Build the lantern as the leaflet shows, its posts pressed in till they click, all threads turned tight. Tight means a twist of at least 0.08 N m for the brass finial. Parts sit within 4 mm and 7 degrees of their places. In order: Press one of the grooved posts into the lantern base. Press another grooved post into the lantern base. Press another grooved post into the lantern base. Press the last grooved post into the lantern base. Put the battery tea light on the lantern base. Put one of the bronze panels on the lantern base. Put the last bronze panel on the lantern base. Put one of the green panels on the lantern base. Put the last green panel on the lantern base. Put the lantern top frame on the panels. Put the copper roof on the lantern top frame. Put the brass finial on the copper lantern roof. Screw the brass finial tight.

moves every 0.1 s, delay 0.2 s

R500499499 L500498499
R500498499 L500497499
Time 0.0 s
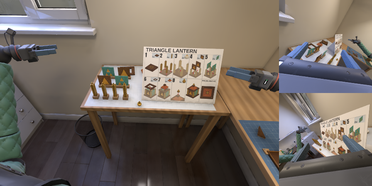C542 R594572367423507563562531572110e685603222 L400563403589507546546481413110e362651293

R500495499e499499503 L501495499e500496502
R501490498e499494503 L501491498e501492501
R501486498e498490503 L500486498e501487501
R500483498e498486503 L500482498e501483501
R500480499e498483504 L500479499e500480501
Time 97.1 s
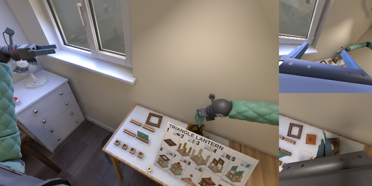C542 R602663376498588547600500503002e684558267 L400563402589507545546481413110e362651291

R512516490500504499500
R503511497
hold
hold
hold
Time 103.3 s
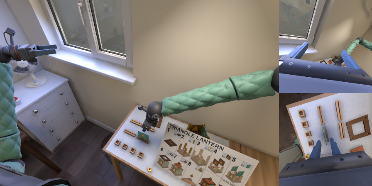C542 R510681364478597511546500589030e626558331 L401563401589507545546481413110e363651291

R500512498
R501503499
hold
hold
R499505500
R497512501
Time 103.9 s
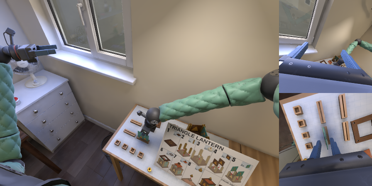C542 R509690364478597511546500589030e623566332 L401564401589507545546481413110e363651291

R496516500
R497515501
R498512500
R499507500
R500503499
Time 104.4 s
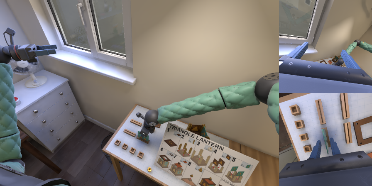C542 R507697365478597511545500589030e620572333 L401564401589507545546481413110e363651291

Re493502503
hold
R500498499500500500470
hold
hold
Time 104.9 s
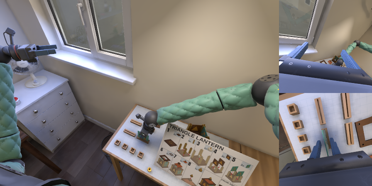C542 R507698365478597511546500589030e619572333 L401563401589507545546481413110e363651291

R501499499
hold
hold
R501489499
R503478501500501500500
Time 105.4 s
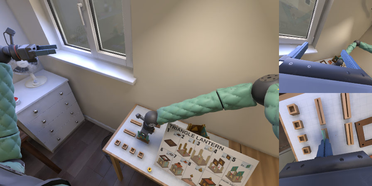C542 R507698365478597511546500589002e619572333 L401563401589507545546481413110e363651291

R510471512500506500500e506480500
R520470524500511500500
R529475533500514500500
R534482536500517500500
R538485531500518500500e517494491
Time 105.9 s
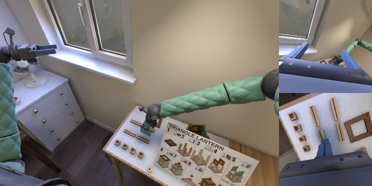C542 R514686374480597513557500582002e625563331 L401563401589507545546481413110e363651291

R542485524501519500500e518492490
R544484514501519500500e522491487
R544485506500519500500
R545484500500519500500
R548484496500519499500e527493480
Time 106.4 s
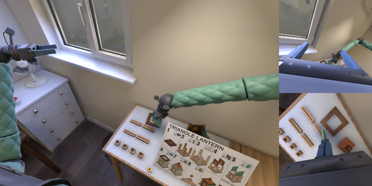C542 R535679385485597520581500558002e638558323 L400563401589507545546481413110e363651291

R550484491500519500500e529492477
R549484487500519500500e531491474
R550484484500519500500e531492472
R550481483500519500500e529490471
R549484479500518500500e530492468
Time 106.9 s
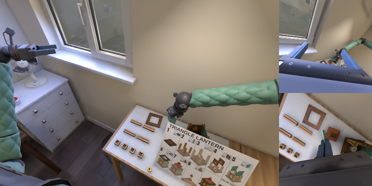C542 R560670381493597524596500527002e656552309 L400563401589507545546481413110e362651291

R550485477500518500500e529494466
R548491477500517499500e527497467
R543498479499515500500e521502472 Le500501506
R530507485499510500500
R514514492500505500500
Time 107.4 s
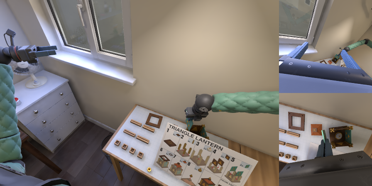C542 R585666371500597525600501496002e671550290 L400564401589507545546481413110e363652291

R503510498
hold
R501499499500500500500
R501498498
hold
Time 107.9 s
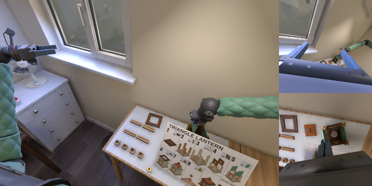C542 R588670369502597524600500492002e673552288 L400564402589507545546481413110e363651291

R501499498
R501501498500500499500
R501505498
R500509499
R500511499
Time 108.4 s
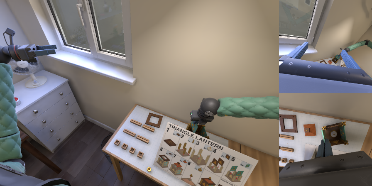C542 R589671369502597524600500492002e673553288 L400563402589507545546481413110e362652291

R500512498e494509508
R500517498e493509510
R501523498
R501528499
R501529499
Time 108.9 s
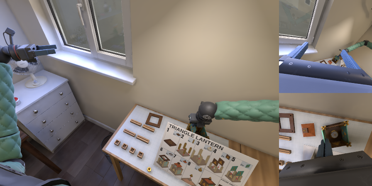C542 R588679369503597524600499492002e671557291 L400563402589507545546481413110e362651292

R501530498e491519510
R501527498
R500519499
R500513498
hold
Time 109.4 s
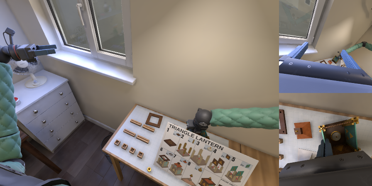C542 R588694369502597524600500492002e668567293 L400563402589507545546481413110e362651291

hold
hold
R501499499500500500518
hold
hold
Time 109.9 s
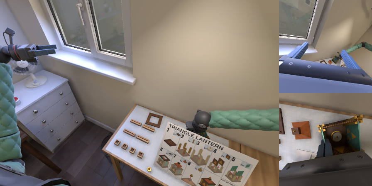C542 R589695369502597524600500492002e668568293 L400563402589507545546481413110e363651291

hold
R500497498
R500489496
R498480495e501491500
R488474500501502500500e496489507
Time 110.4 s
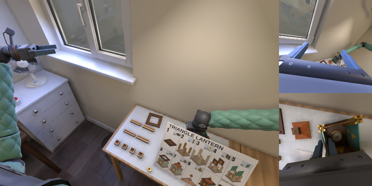C542 R588695369503597524600499492020e668567293 L400563402589507545546481413110e362651291

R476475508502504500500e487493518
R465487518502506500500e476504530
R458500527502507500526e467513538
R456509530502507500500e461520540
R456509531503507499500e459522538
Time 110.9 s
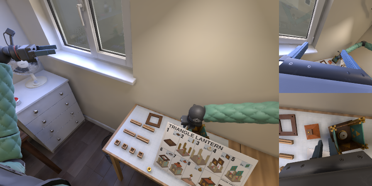C542 R577685374504596526599500485020e665564298 L400563402589507545546481413110e362651292

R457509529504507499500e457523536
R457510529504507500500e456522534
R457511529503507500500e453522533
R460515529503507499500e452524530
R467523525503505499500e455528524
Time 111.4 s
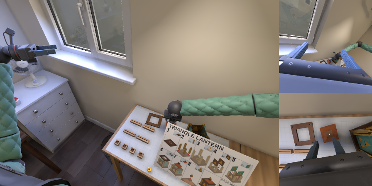C542 R555692390509595530596500473046e645574316 L400563401589507545546481413110e363651291

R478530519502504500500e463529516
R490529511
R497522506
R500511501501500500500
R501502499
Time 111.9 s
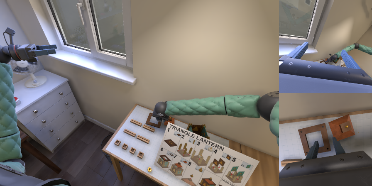C542 R542705401512594531594500465046e628585325 L401564401589507545546481413110e364651291

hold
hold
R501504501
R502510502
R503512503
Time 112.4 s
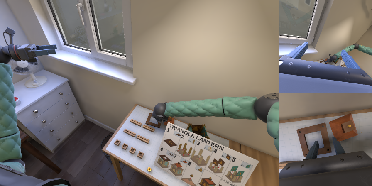C542 R542707401512594532594500465046e626588325 L400563401589507545546481413110e363651291

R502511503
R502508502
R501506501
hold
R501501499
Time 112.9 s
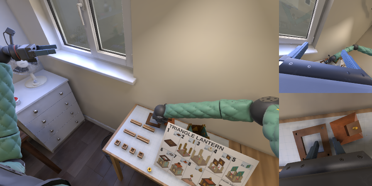C542 R543713403512594532594500465046e624592325 L400563401589507545546481413110e363651291

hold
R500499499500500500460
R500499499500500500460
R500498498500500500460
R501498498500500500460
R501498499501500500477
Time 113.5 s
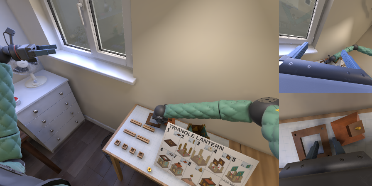C542 R543714403512594532594500465032e624593325 L400563401589507545546481413110e363651291

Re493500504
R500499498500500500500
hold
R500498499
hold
